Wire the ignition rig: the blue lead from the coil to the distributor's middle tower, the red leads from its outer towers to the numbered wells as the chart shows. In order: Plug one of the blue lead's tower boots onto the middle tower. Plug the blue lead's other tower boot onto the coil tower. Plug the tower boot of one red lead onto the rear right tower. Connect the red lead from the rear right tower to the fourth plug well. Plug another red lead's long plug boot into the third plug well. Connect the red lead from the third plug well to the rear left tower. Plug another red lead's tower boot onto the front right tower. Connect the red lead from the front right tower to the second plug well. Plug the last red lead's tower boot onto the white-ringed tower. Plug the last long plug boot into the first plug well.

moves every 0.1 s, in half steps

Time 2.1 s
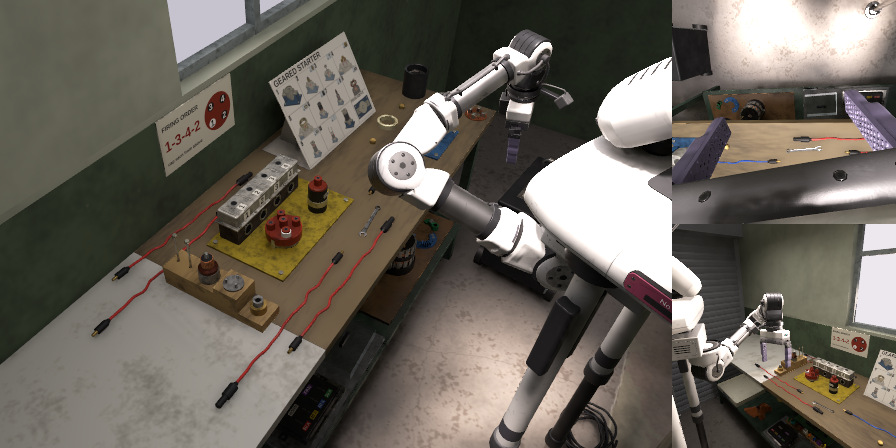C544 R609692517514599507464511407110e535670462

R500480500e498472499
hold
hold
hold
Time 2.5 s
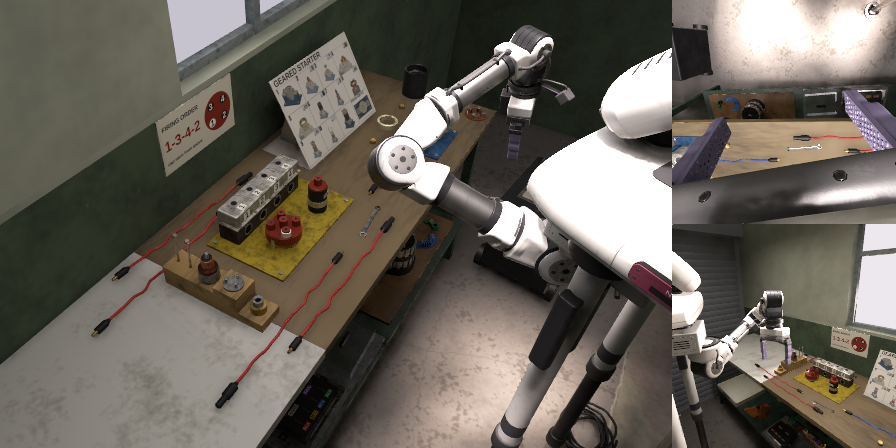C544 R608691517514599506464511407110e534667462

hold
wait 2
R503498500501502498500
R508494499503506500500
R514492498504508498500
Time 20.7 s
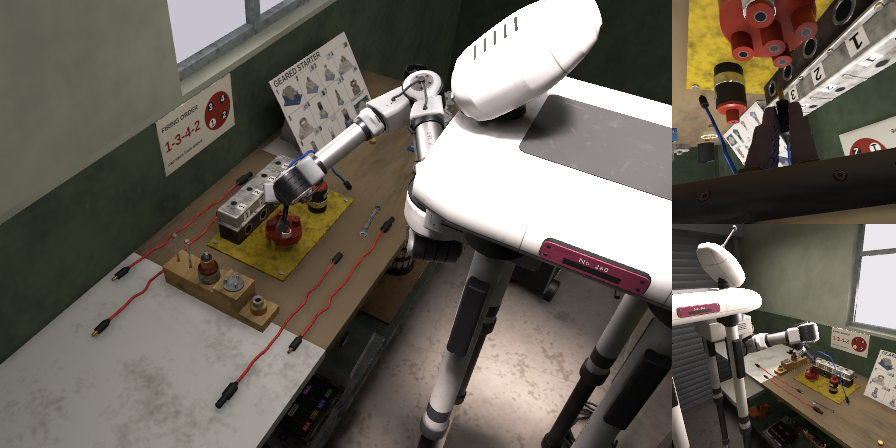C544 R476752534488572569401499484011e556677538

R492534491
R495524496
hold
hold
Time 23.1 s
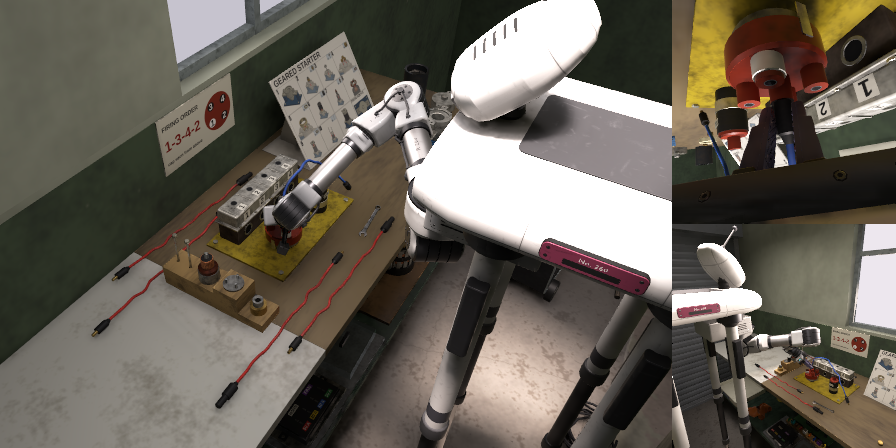C544 R476765532487570570402500483017e549684540

hold
hold
hold
R502496501500502500510
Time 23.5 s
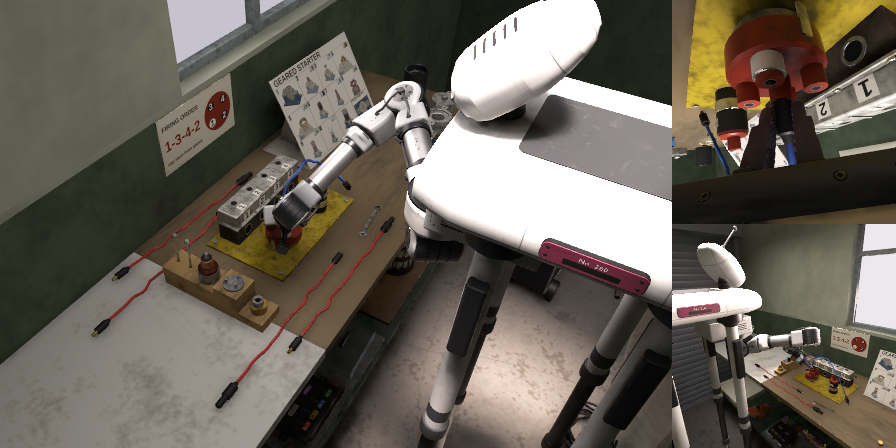C544 R476765532488570570402500482017e549684540

hold
hold
hold
hold
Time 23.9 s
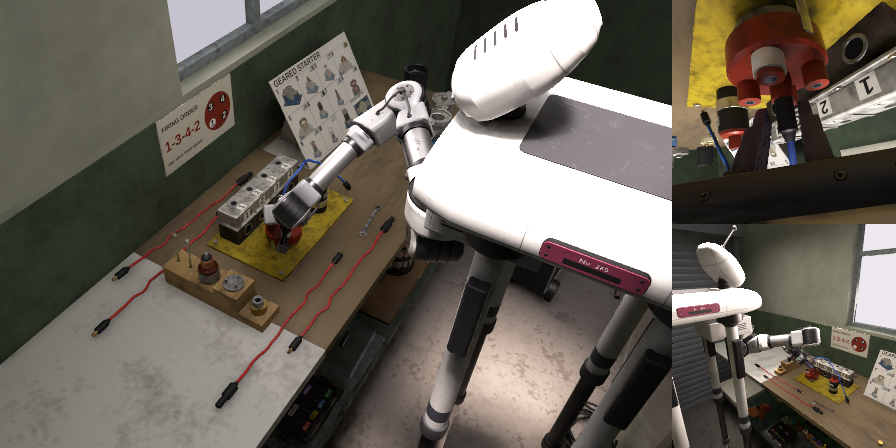C544 R477764532488570570401500483027e549684540

hold
R500492490
R503474474
R508454461e495482496
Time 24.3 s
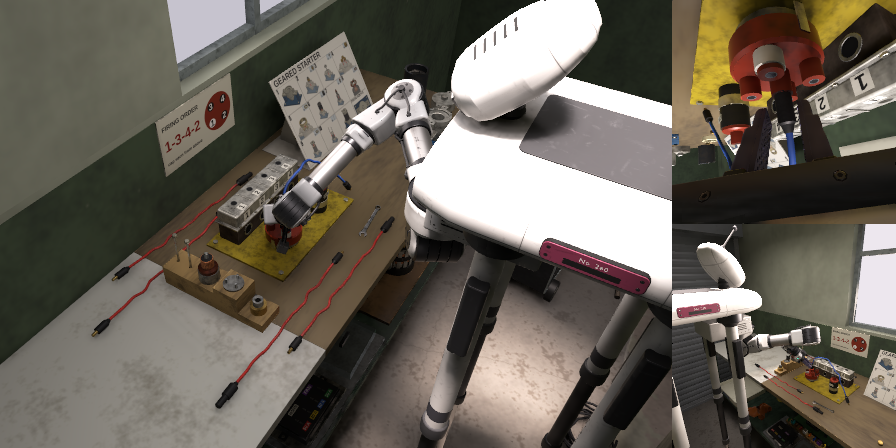C544 R477761528488570570401500483027e548683539

R515434456e507470495
R525420471500500500516e529458492
R536410500e563448488
R545408530
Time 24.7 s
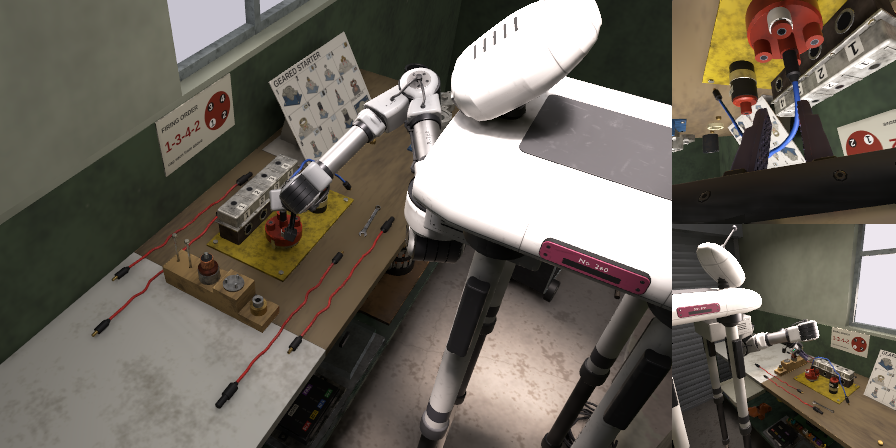C544 R483743525488570570401500483033e555675538

R550416553501498498500
R556430565501494496500e631482474
R562446573501492493500e642516475
R570464579499488492500e641520461
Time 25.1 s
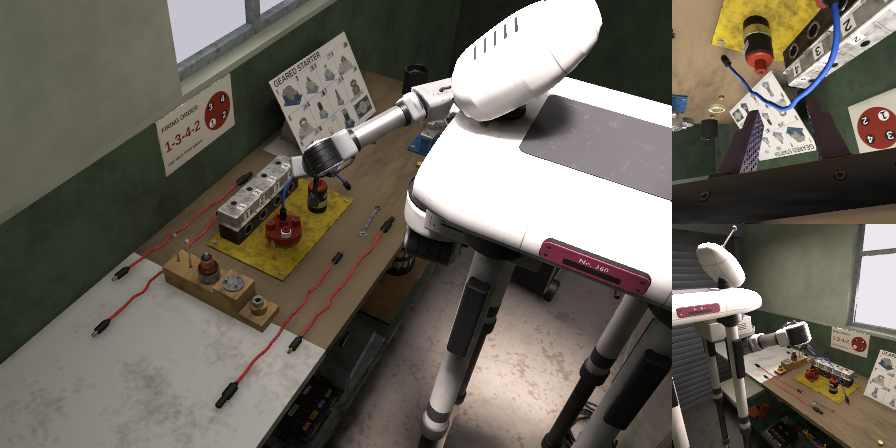C544 R495730538487571569402503479043e581670532

R573484581500482487500e631510448
R575506580502476481500e614510443
R572530577500470477500
R564550574500468474500
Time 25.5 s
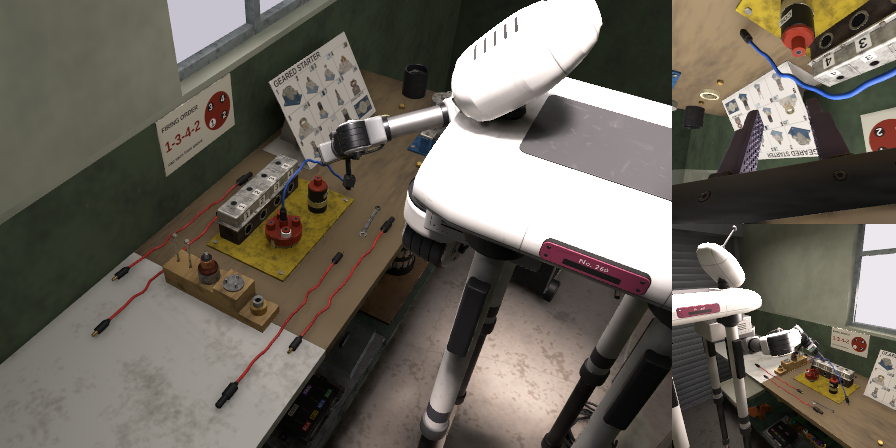C544 R510733555484573566409516461043e606672521

R558566569500466474500
R550578563501464476500
R546584557501462476500
R541588555501462476500
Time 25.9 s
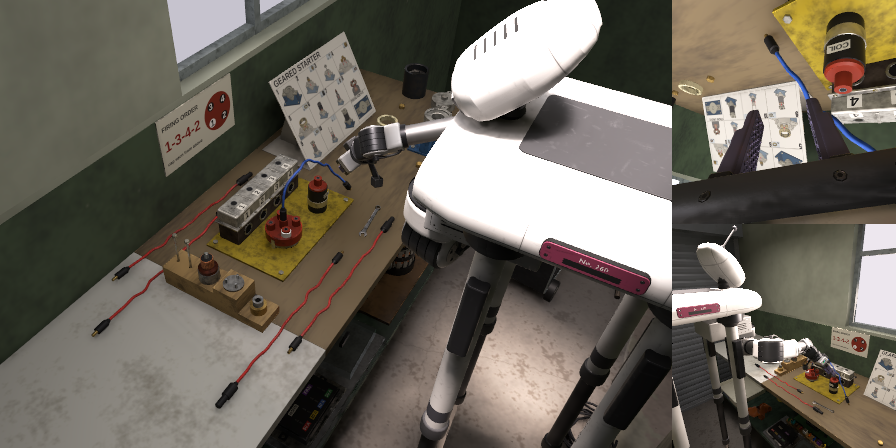C544 R520749568481576562427531440043e616676515

R535592553501462476500
R527590550502464478500e501530508
R520582546502468481500e493524515
R510568539503478487500e481512521
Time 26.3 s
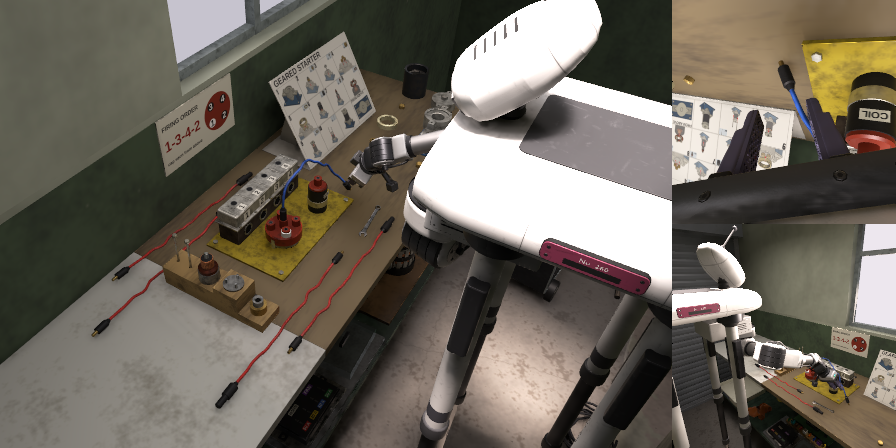C544 R525767579477578558449541425043e616681516

R502550530501488493500
R498532519
R498512509500500500500
hold
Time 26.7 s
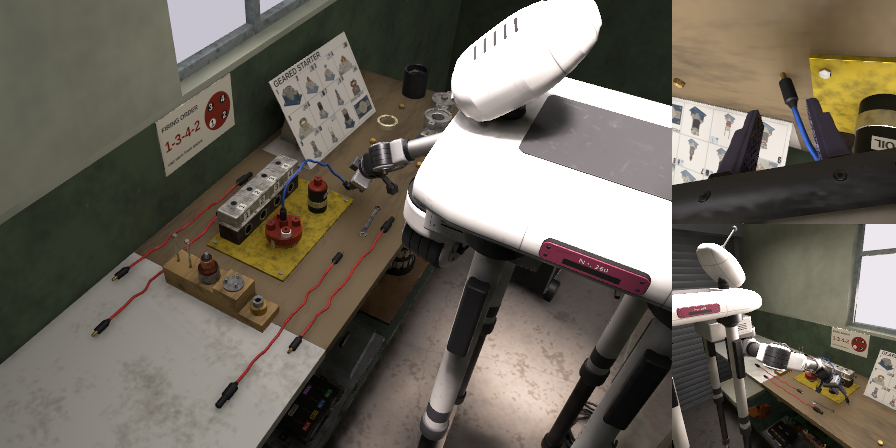C544 R525773582477578558452543423043e613684520

R500498500
R500500500
R496506502502500497492
R489516507508500493500
R484528513512502489500
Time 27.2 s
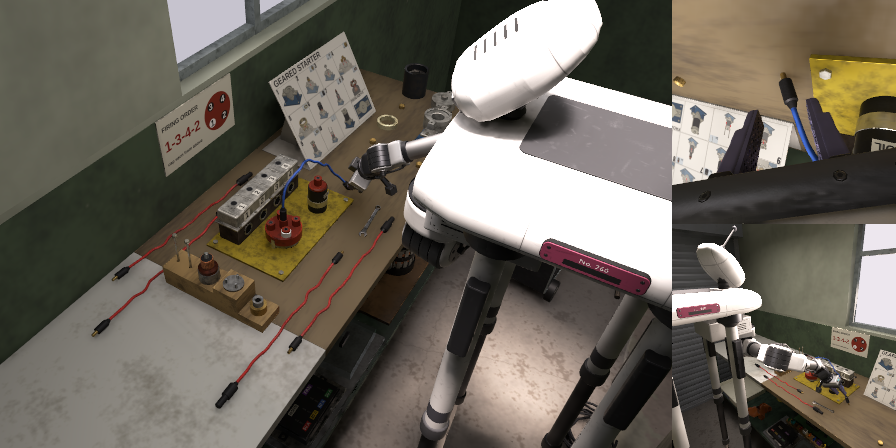C544 R524774583479577560453545424043e612685521

R482538519513502487500
R483542525510502490500
R486542530
R492536529501500498500
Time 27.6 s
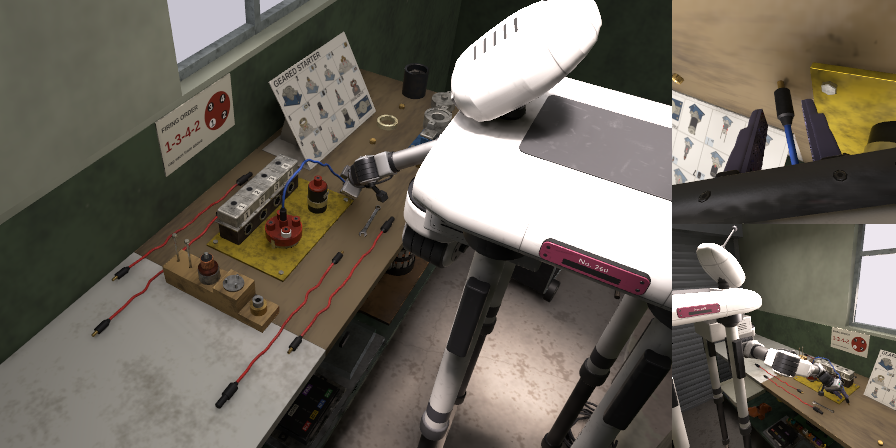C544 R521781587484574565455553428035e605694527

R494528523
R496518515
hold
hold
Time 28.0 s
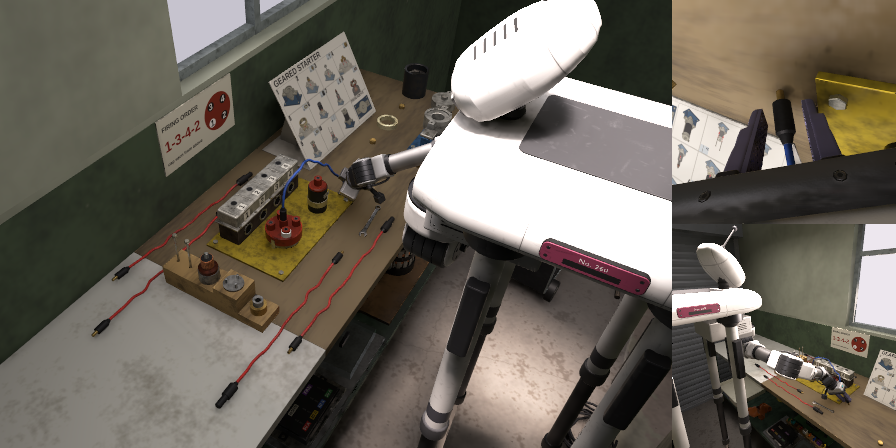C544 R520787591485574565455553428035e603697528

hold
R500500500500500500466
hold
hold
hold
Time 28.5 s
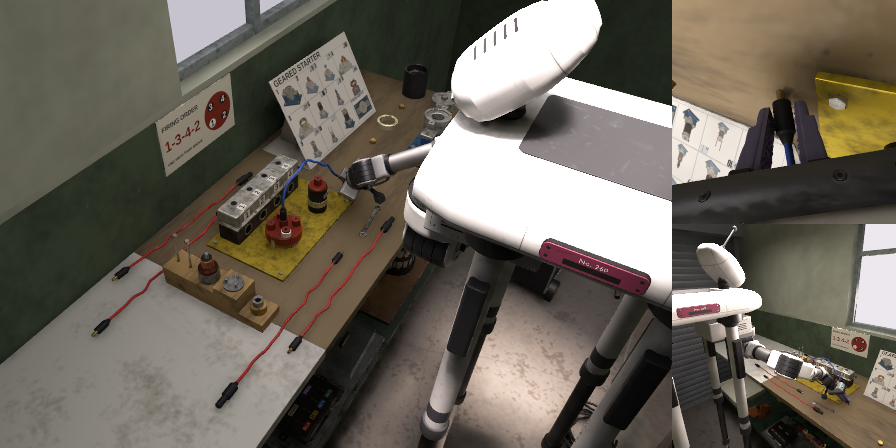C544 R520786591484574565455554428017e603697528

R500500500
hold
R502490497
R509472492
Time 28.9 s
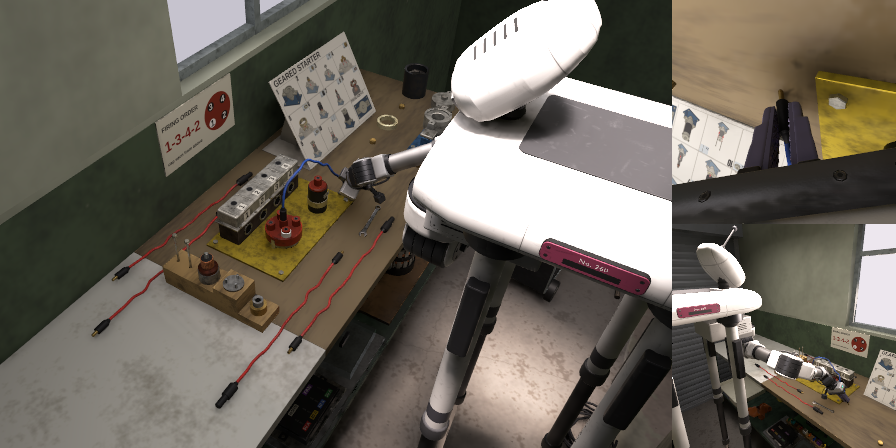C544 R520786591484574565455553428011e603696528

R511452483498500503500
R507434475494502508500e526452477
R489424468489504514500e520450478
R468422467484504520500e512448482
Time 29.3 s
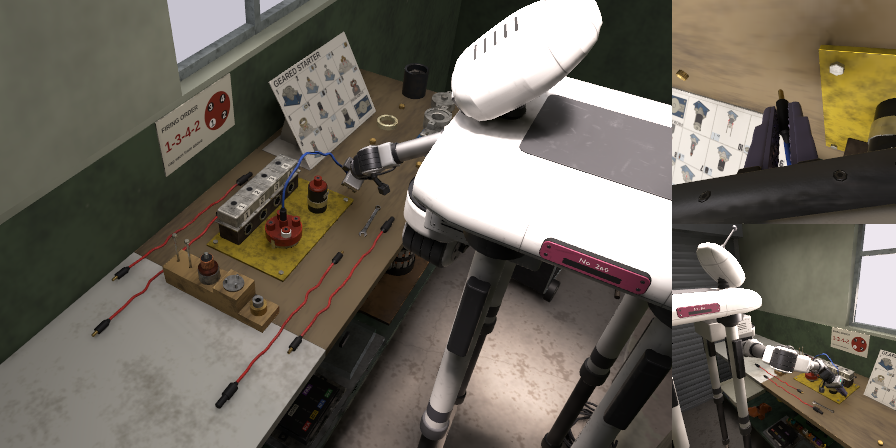C544 R521773586481576562452548427011e608687524

R452424464479504524500e500452487
R443426462477506525500
R442426464476506527500
R443428465476506527500
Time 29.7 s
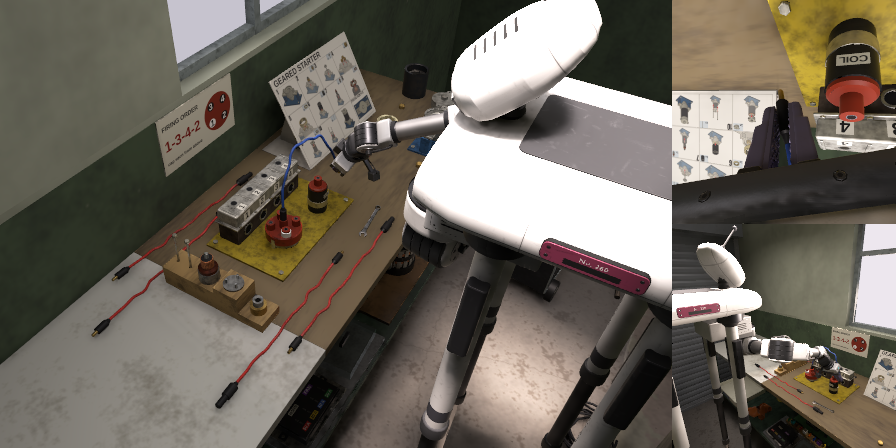C544 R511760579471580552443530423011e608677522

R446436468479506524500
R452448470479506519500
R461470475482504516500
R472496483486502514500
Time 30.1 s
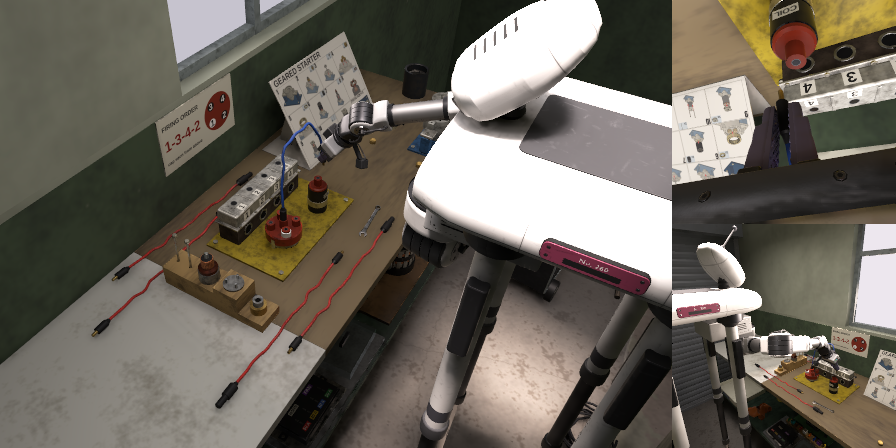C544 R501747573461582541437508423011e607674521

R483518489491502511500
R491532495
R497530498
hold
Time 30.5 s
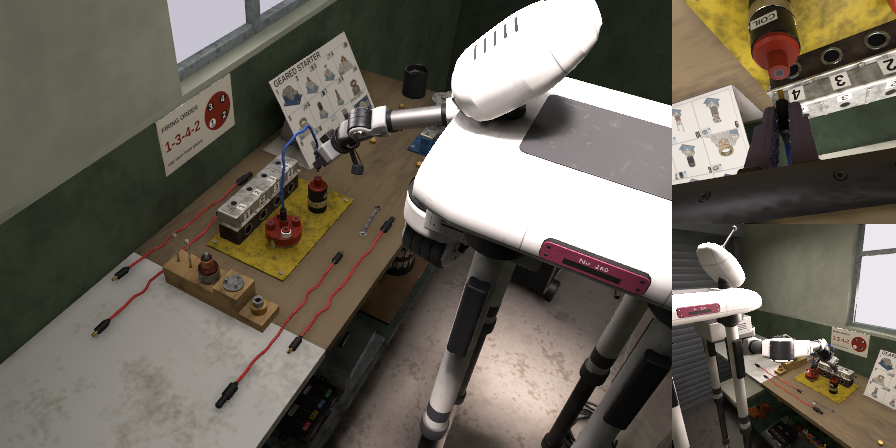C544 R498752571456582537436500424011e607679523

hold
hold
R500500500
R498504499
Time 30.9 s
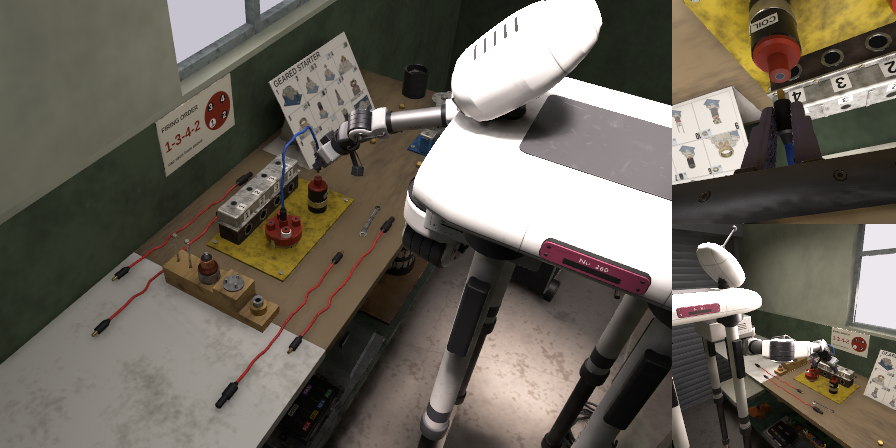C544 R498752570456582537436500424015e607679523

R500512497498500499500
R500518497497500498500
R498520499
R500518500
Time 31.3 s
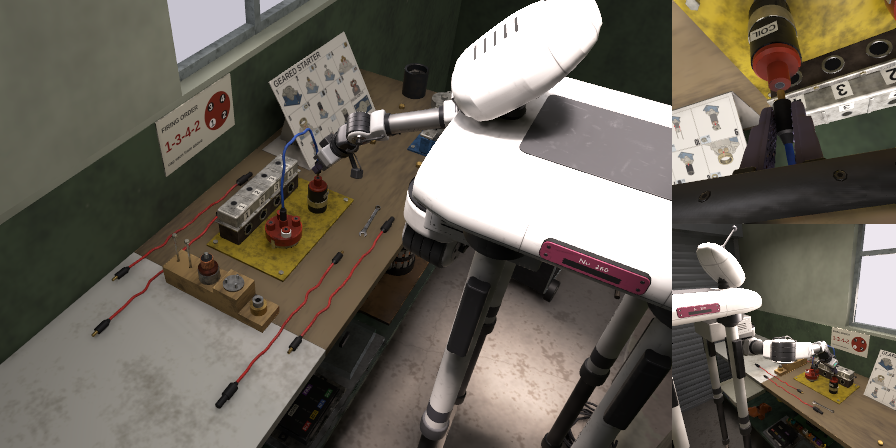C544 R497755570457583536436500424016e606680524

R501516498
R501516498
R500518500
R500520500
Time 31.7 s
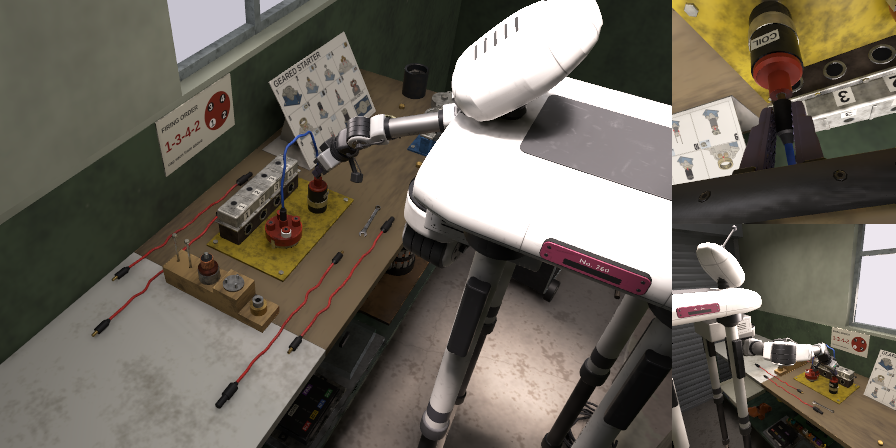C544 R498758570457582536436500424016e606682524

R499522502
R499524502
R499530502
R499530502
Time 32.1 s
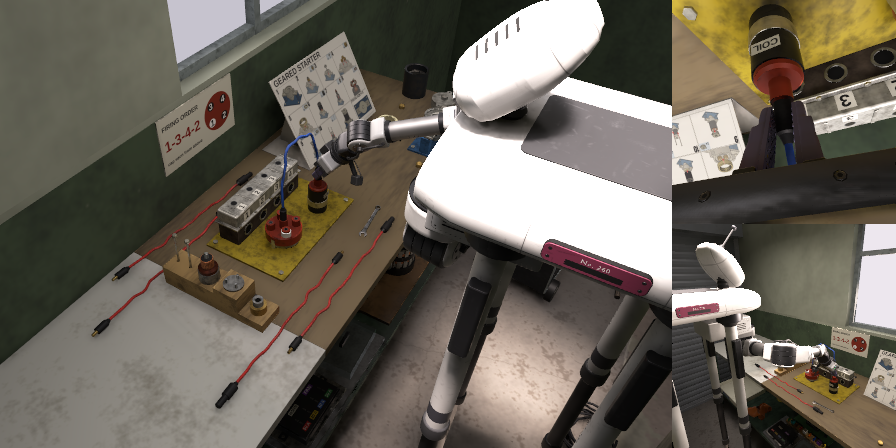C544 R498760570456582537436500423017e606684525

hold
R499518502498500496500
R499506502
R500500500
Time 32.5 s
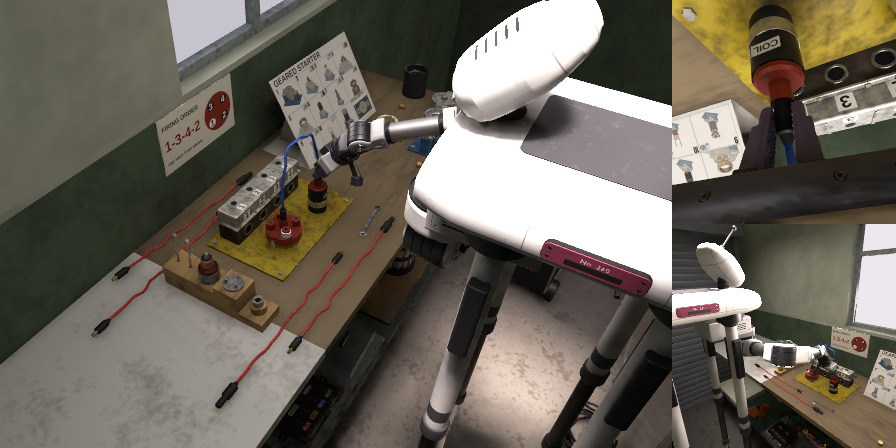C544 R498760570456582537436500423016e606684525

R500498500
R500496500
hold
hold
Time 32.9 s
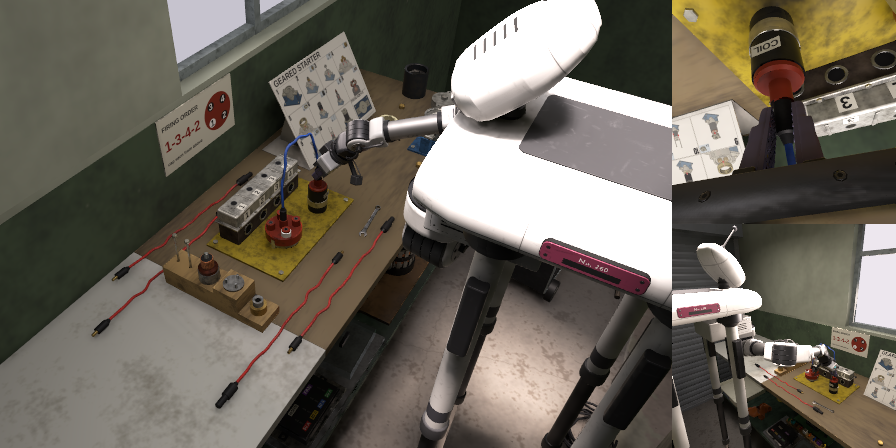C544 R498760570457583536436500424016e606683525

R500496500500500500510
hold
hold
hold
hold
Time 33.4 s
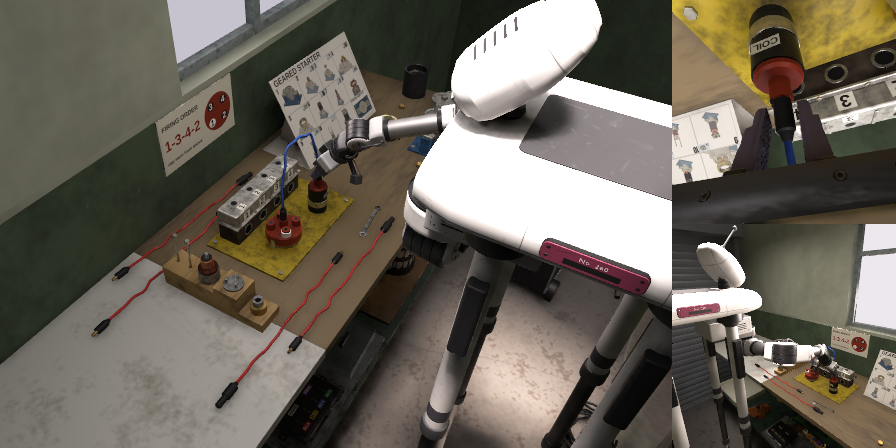C544 R497759570457583536436500423027e605683525

hold
R507492495
R516472487e518488484
R524452473e528472471
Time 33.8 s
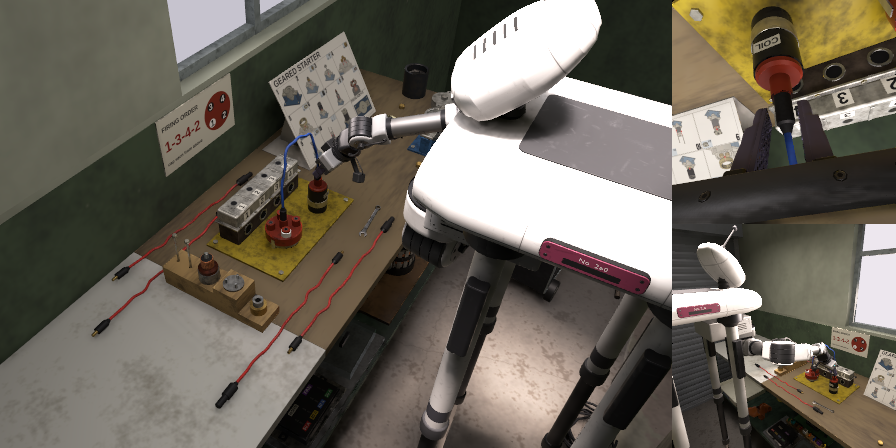C544 R500756568457583536436500424026e607681523

R530442460499500502500
R524450450489504504503
R512470446474512507500
R501488437460518509500
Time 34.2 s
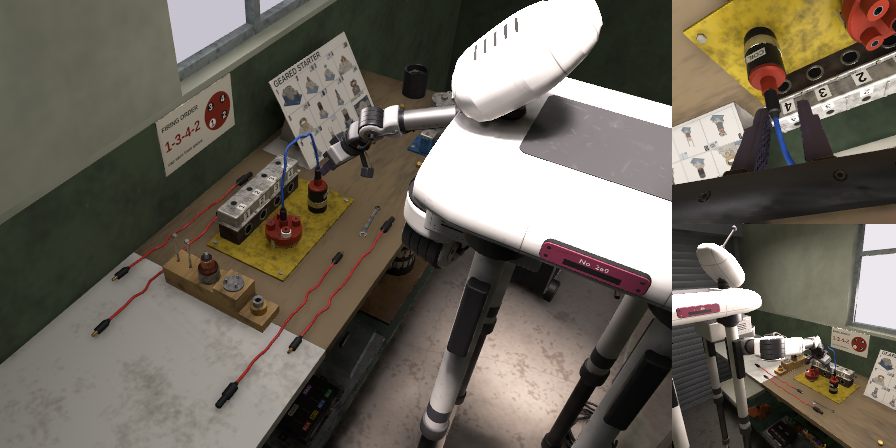C544 R504747558456585529432489428026e613675516

R496500428449522510500
R492506420444526509500
R487510416443526508500
R484514411442526502500
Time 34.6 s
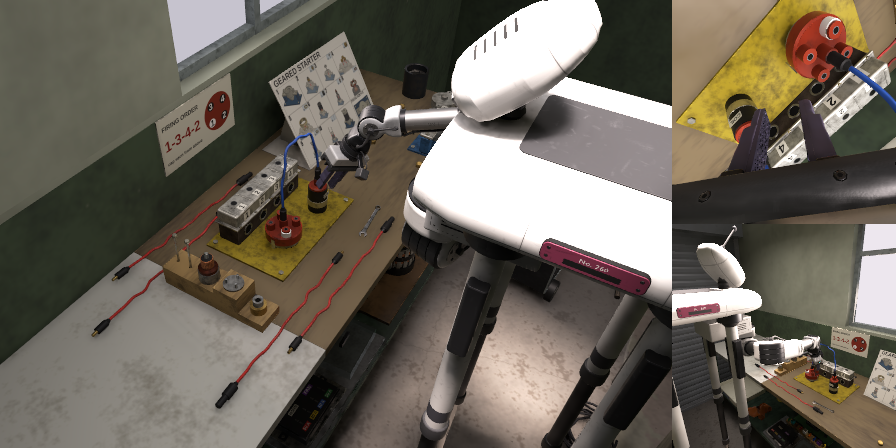C544 R502748543454589505423463448029e615678516

R484516408442526500500
R485516404443526495500
R484516401442524492500
R482518397443524488500
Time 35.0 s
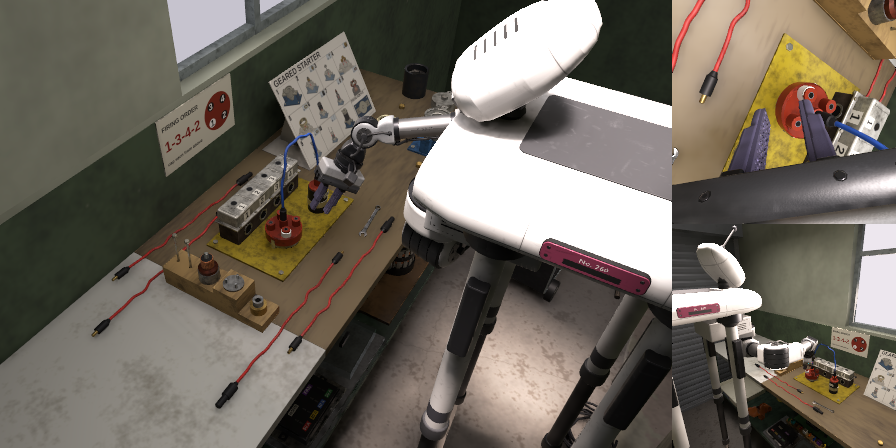C544 R499751520455585474414451486029e613683519

R480520393444524486500e473518524
R480520387446522485500e473514524
R481520383448520482500e468520528
R481522383451518479500e460526532
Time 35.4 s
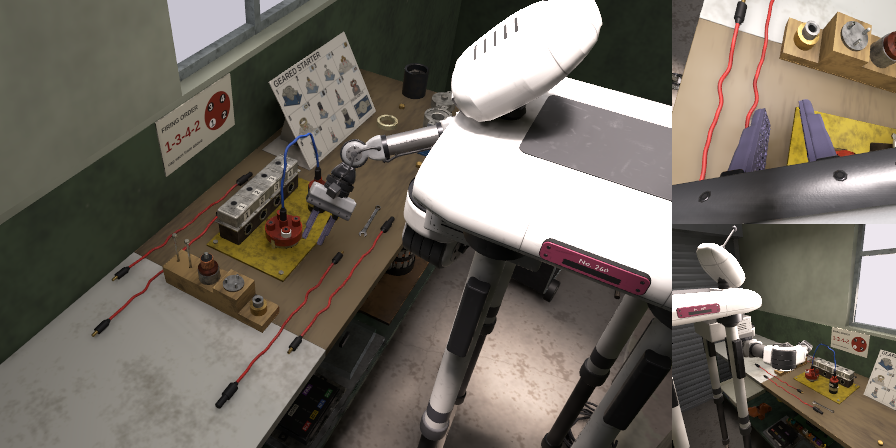C544 R495756496460576449409463517029e607686525

R481520385453516478500e454526532
R481520385458512479500
R481520385465510480500
R481524385469510481500
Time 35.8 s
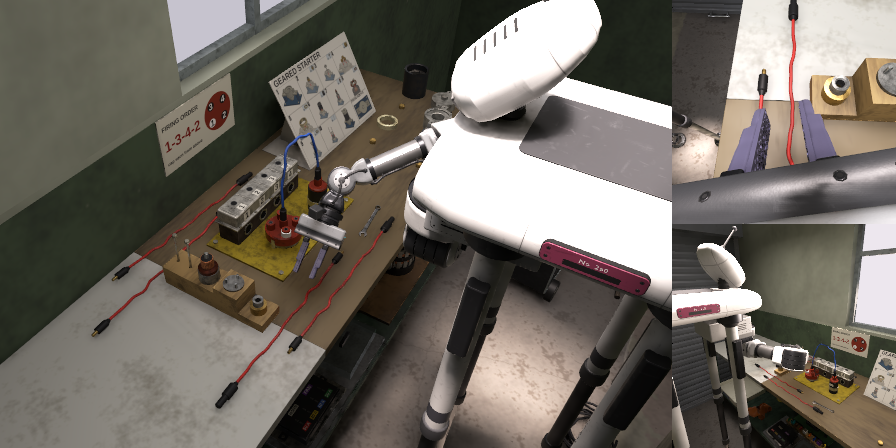C544 R491760472466565432407485533029e596692532

R481526388472508483500
R484532395477506487500
R485542406485504490500
R489548430492502494500
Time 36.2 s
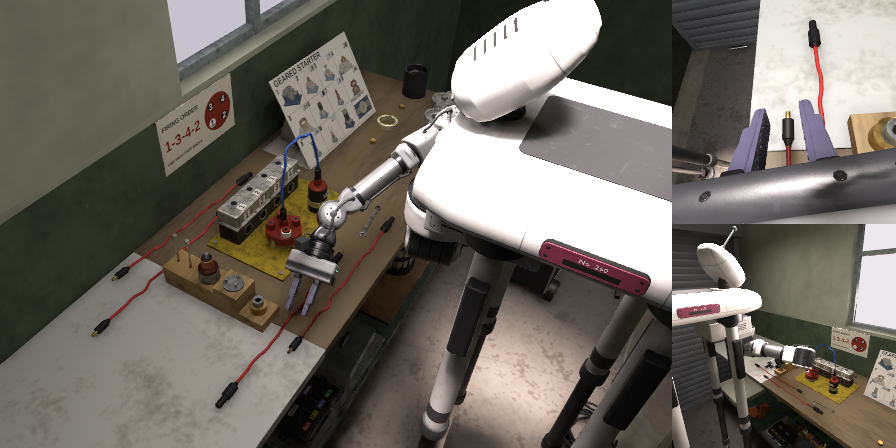C544 R488768451469558425408499538029e579697538

R495546461497500498500
R500534484
hold
hold
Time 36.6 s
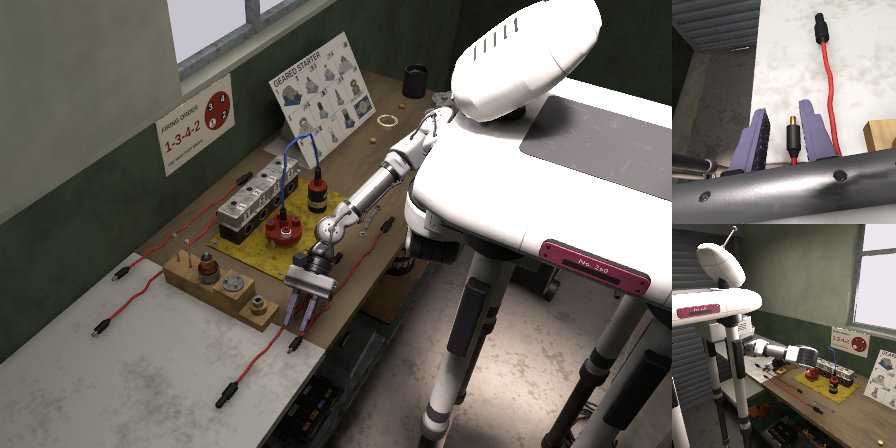C544 R487774448469557424408500538029e572701540

hold
hold
R500518500
R498536499
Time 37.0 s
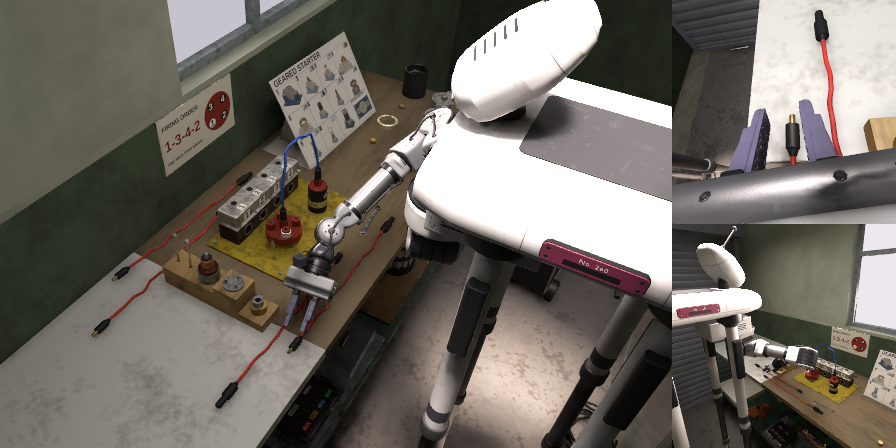C544 R487776448469558424408500538029e572701540

R498548499503498500500
R499550502
R500546503
R502538501
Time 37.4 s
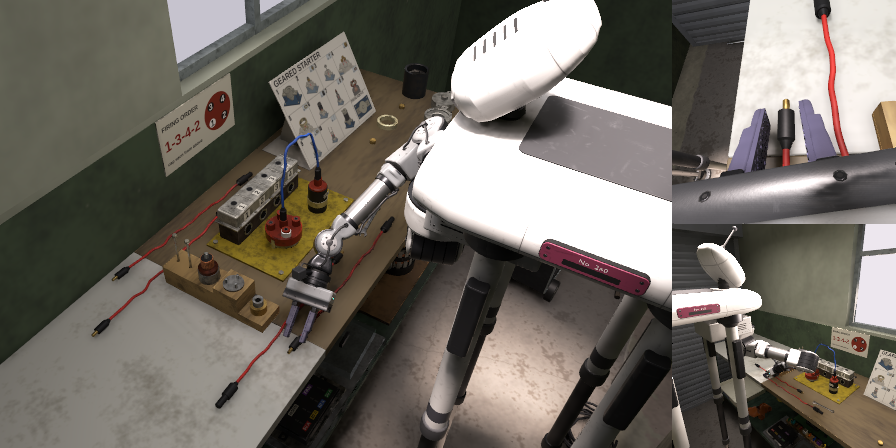C544 R487786448469558425407500537029e569707540

R501530498
R500524500
R500514500
hold
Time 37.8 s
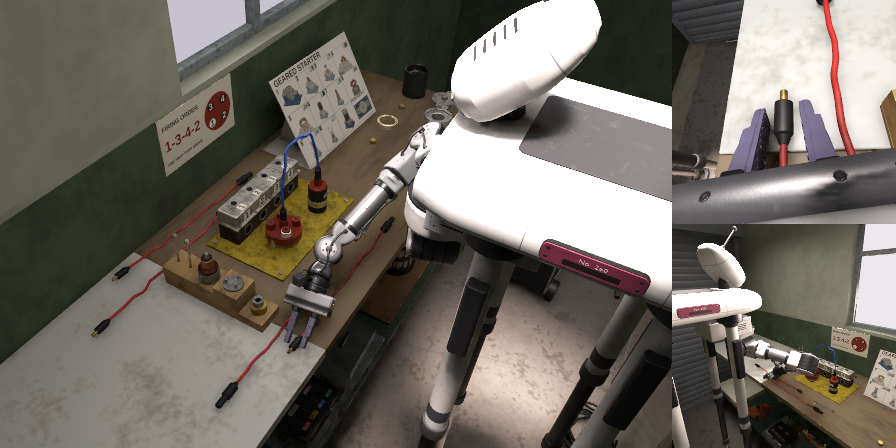C544 R487790448470558425407500537029e568711540

hold
R500500500500500500471
hold
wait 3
R499500502
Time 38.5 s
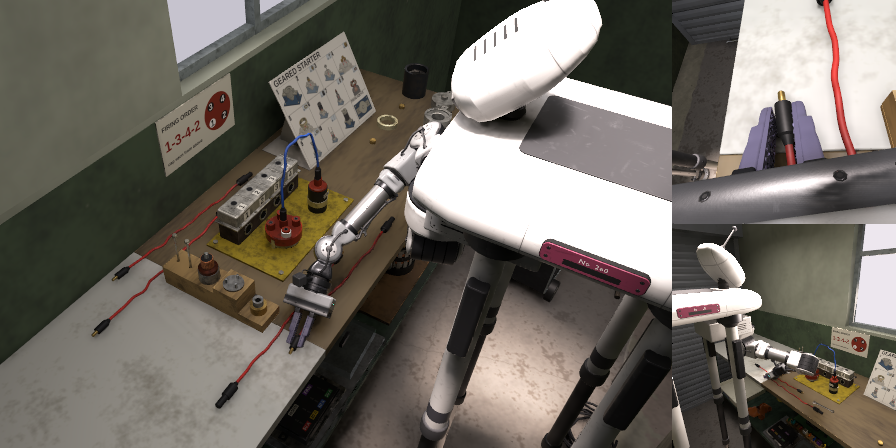C544 R487790448469558425407500537014e568711540

R499498504
R495478509
R489456520
R477440538501500496500
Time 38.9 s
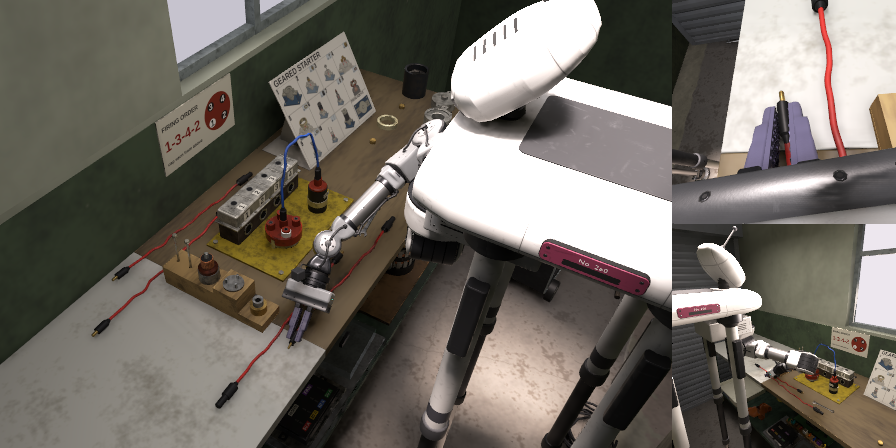C544 R486785450469558425407500538011e570708540

R467434558503500490500
R459434575507502485500
R454438581508502481500e475434503
R453442582509502479500
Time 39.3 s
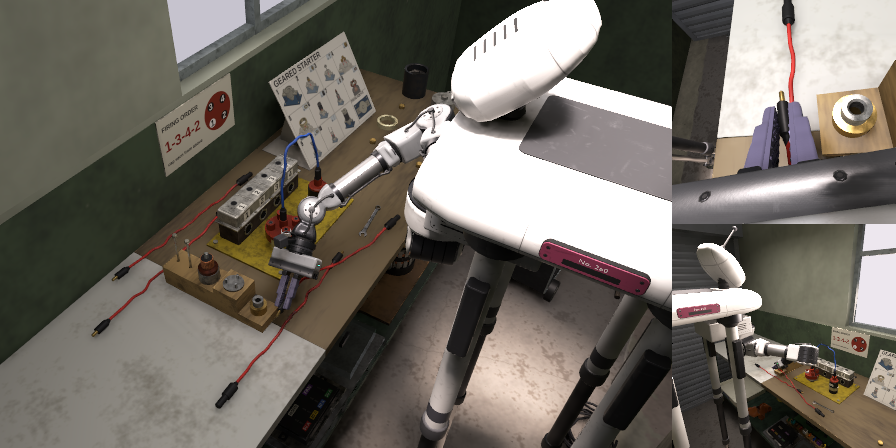C544 R478772464475564428408508538011e568697541

R453446585510502477500
R452448587510504477500
R450450588511504476500
R452452590511504473500
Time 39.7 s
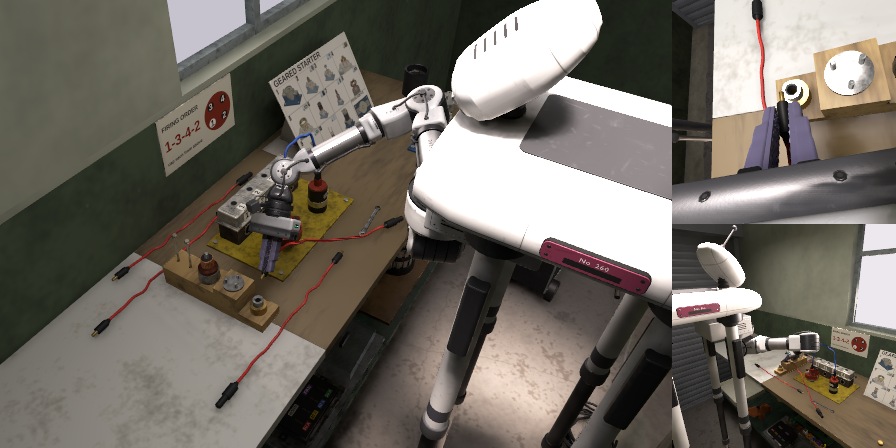C544 R469762480484572432411518541011e559685540

R452454590512506472500
R454456591514508470500
R455458589516508470500e427452480
R457462586518510468500e422456476
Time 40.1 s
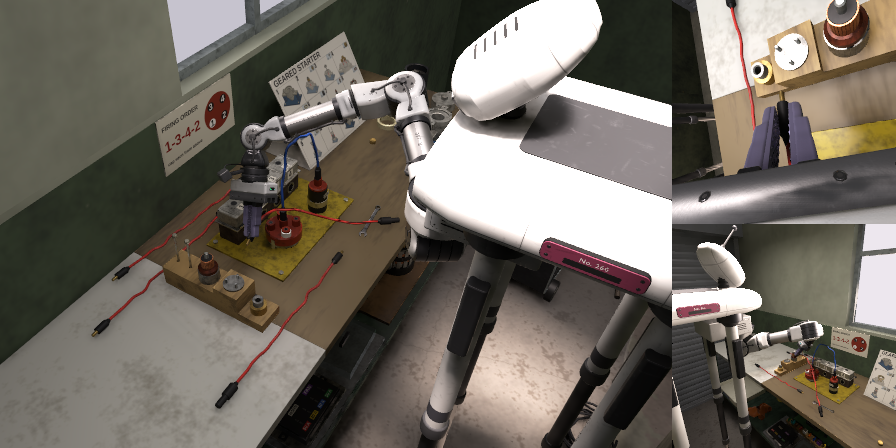C544 R459752498497579439418532547011e545676537

R462466580518512468500
R468472572516514467500e430494482
R473480566518514468500e434504483
R478486559519516466500e437502480
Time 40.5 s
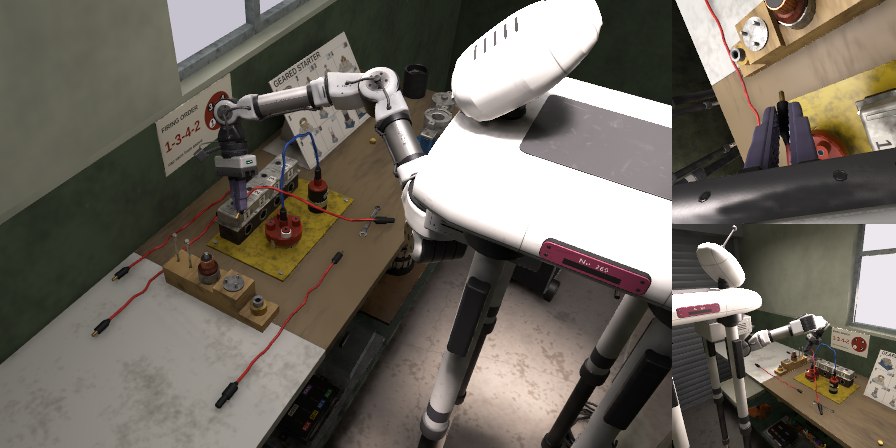C544 R451744516513585450433545559011e531673533

R483488553520518468500e437496476
R487490546519518469500e441496474
R490492541518518471500
R493496538520520472500
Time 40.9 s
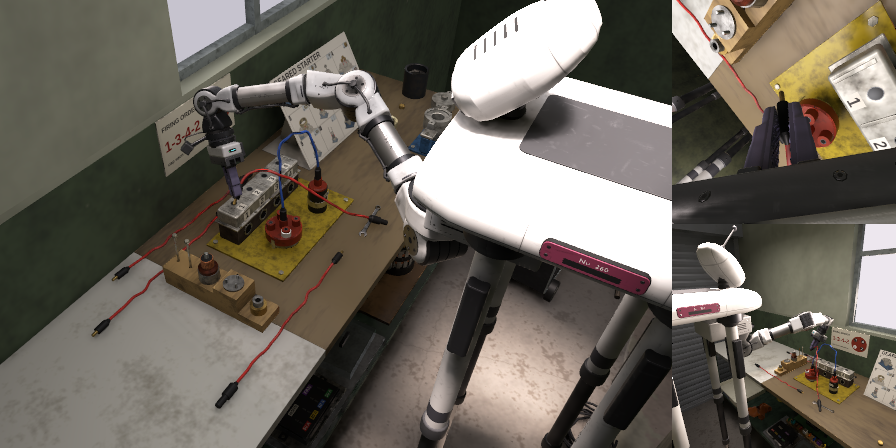C544 R448742526526587459453549573011e518672528

R497500536520520472500
R501502531520522472500
R503506528521522473500
R506508528521522476500
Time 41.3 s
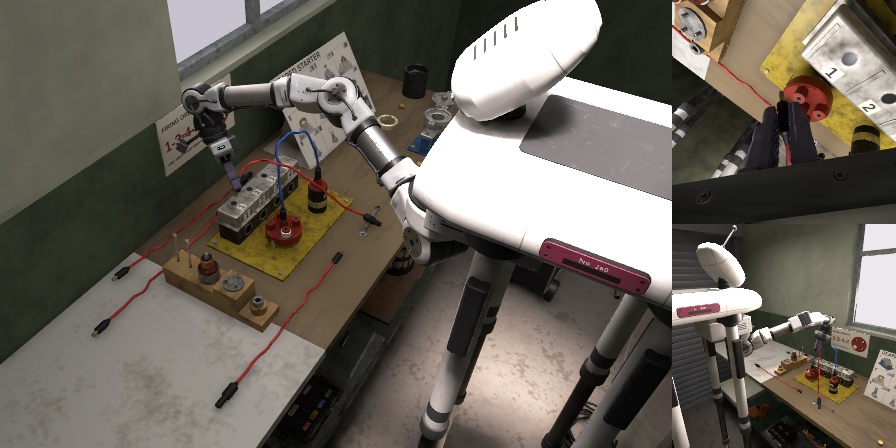C544 R448742532536586465472546585011e510674524

R507510526521524476500
R511512524523526477500
R513514523522526479500
R517516524523524480500e494518501
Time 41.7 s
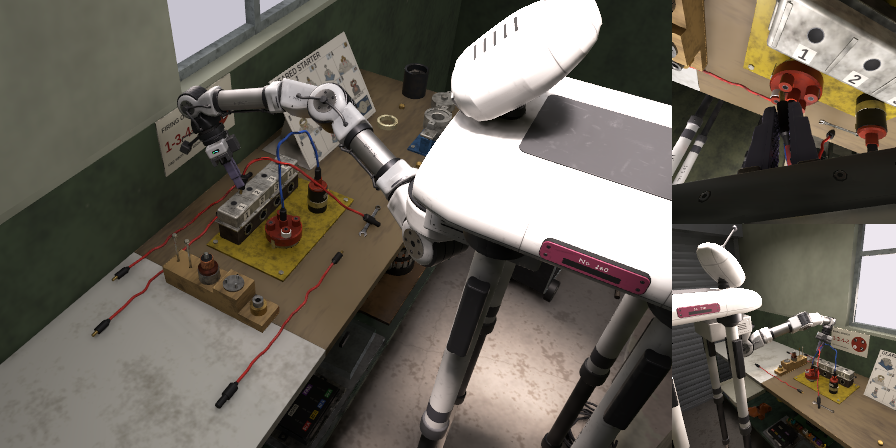C544 R450745538546584472498532595011e505676522

R521518522522526482500
R528522520524526483500
R535524517524526483500
R544528512524526486500e529496518
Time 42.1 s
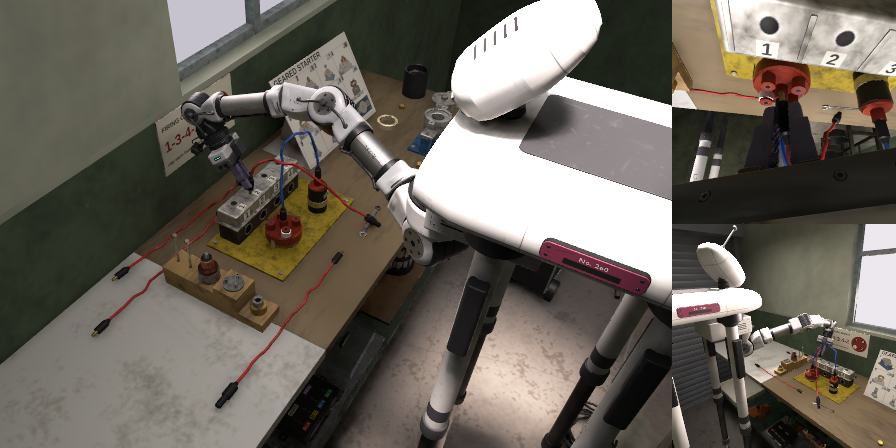C544 R455750542552583477519515597011e506678523

R553532507523526487500e544494525
R562534498516520492500e556488529
R564532490509512495500e560492530
R557524486e559494526
